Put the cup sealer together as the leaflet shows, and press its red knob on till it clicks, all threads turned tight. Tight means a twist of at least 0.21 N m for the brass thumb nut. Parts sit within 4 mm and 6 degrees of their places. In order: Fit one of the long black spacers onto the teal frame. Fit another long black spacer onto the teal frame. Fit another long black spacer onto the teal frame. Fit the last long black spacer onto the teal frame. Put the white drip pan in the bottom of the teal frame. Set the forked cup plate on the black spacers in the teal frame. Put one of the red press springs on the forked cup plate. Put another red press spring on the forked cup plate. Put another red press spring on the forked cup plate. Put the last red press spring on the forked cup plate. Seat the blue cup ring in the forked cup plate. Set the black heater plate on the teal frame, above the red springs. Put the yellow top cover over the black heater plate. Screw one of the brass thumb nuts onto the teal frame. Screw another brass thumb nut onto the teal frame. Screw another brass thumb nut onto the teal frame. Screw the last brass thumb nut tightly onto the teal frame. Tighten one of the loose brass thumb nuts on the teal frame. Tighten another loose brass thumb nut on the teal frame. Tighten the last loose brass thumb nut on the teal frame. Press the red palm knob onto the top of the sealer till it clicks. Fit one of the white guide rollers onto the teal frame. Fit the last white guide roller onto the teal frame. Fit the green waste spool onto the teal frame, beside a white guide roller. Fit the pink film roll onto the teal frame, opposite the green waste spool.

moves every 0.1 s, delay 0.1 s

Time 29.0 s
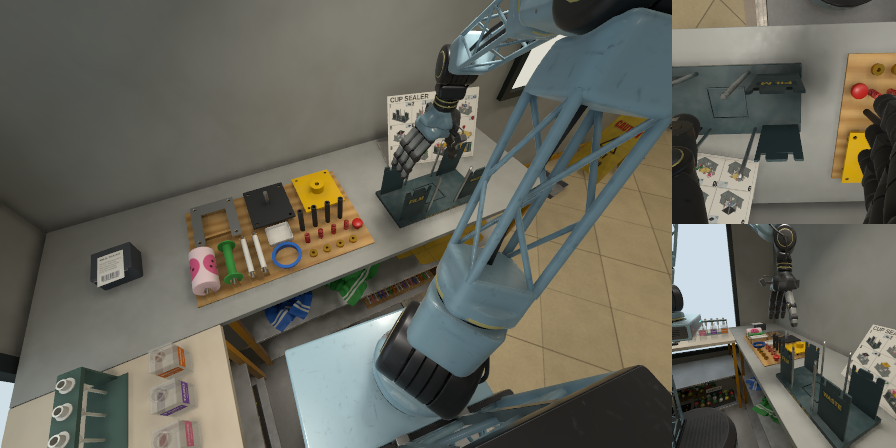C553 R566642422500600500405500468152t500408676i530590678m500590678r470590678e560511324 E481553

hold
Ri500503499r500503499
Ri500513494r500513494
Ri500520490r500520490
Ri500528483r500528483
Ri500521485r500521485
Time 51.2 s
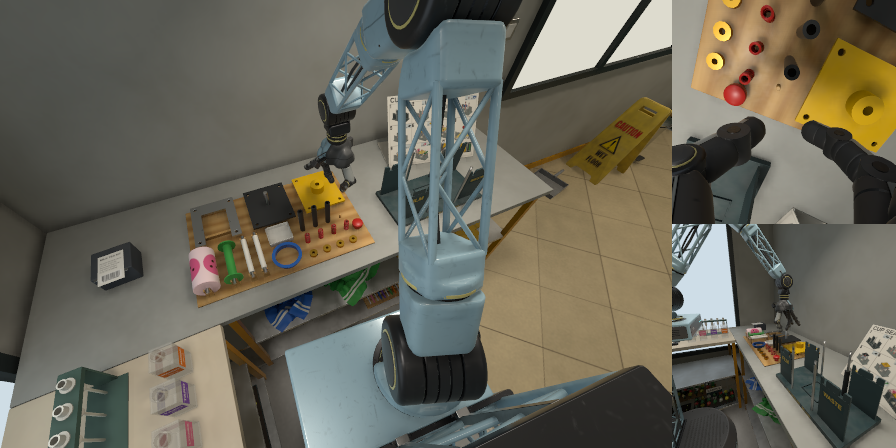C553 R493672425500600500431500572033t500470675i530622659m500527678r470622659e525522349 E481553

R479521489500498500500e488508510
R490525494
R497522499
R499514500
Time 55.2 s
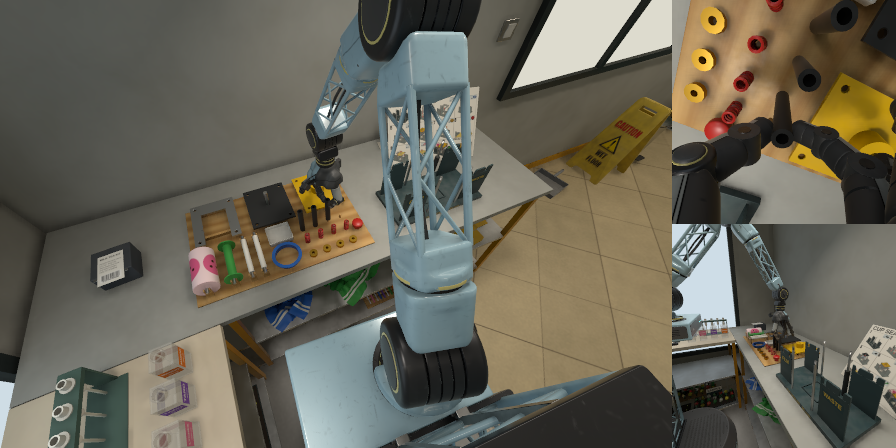C553 R488684421500600500429500571012t500480675i530601674m500515677r470601674e522526354 E481553

R526466515499503500500i500498501r500498501
R536469521499505500500
R540470524500506500500
R542471525500506500500
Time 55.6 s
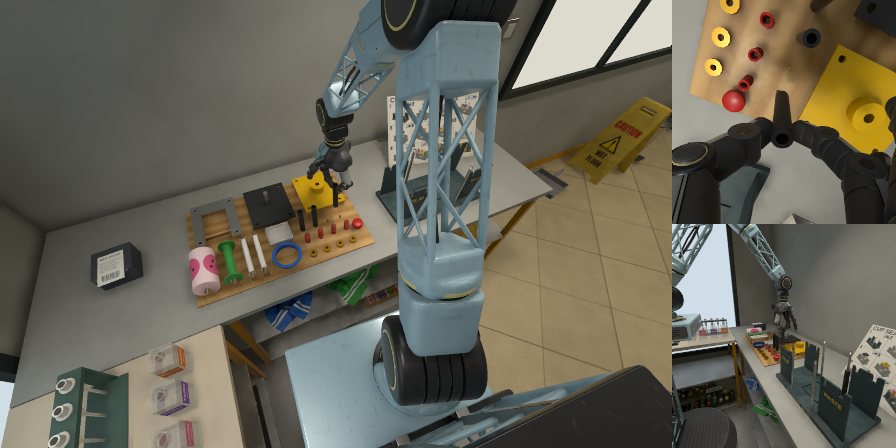C553 R500670428500600500433500574012t500480675i530599675m500515677r470599675e529521348 E481553

R543471525500505500500
R544471525500505499500
R543471524500506499500
R542471524500506499500
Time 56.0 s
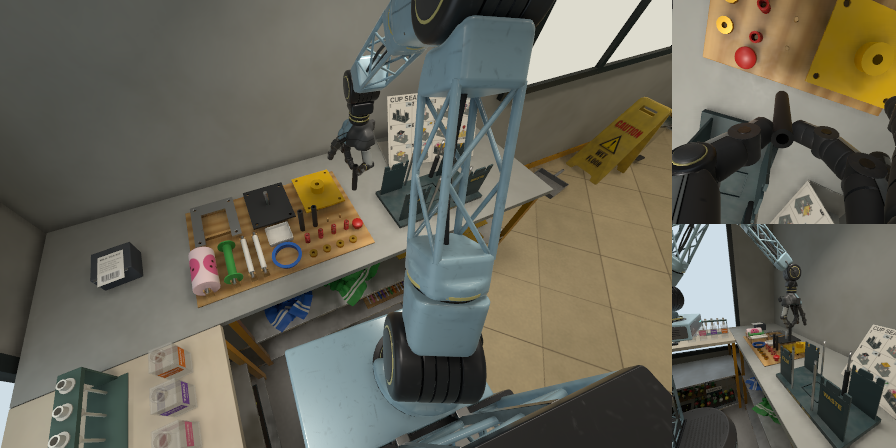C553 R517658438500600500439500579012t500480675i530599675m500515677r470599675e536520347 E481553

R542472525500506500500
R543471525500506500500
R543471525500506499500
R543471525500505499500
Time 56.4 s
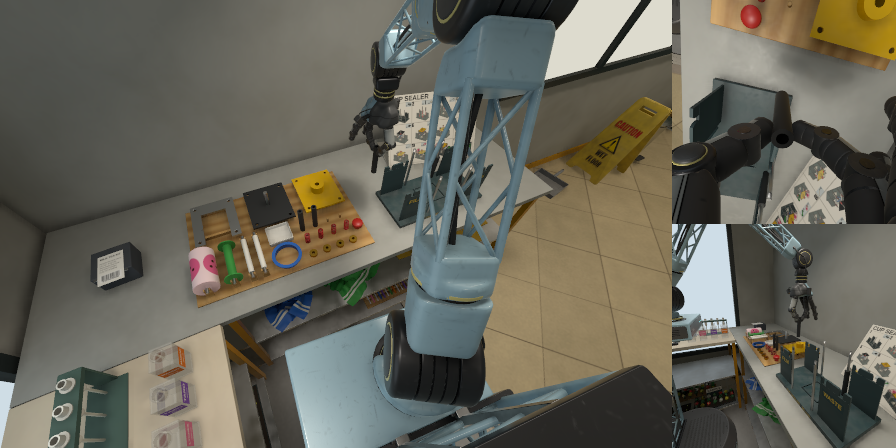C553 R535646448500600500446500584012t500480675i530599675m500515677r470599675e542521348 E481553

R542471525500505499500
R543471524500506500500
R542472524500506500500
R540473523501506500500
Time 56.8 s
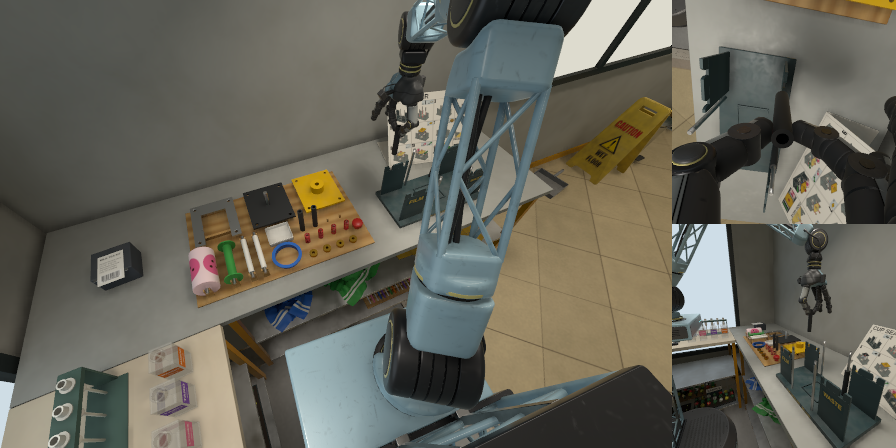C553 R553634458500600500453501588012t500480675i530599675m500515677r470599675e548524351 E481553

R537475522501505499500
R531481518500504499500
R525489514500503499500
R517503509500502500500
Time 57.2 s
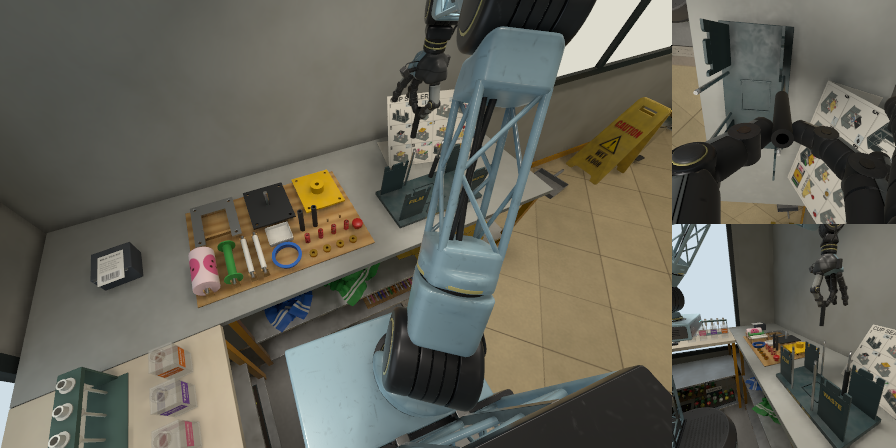C553 R567624466501600500459500591012t500480675i530599675m500515677r470599675e552528356 E481553

R509514505
R503517502
R501513501
R500506500
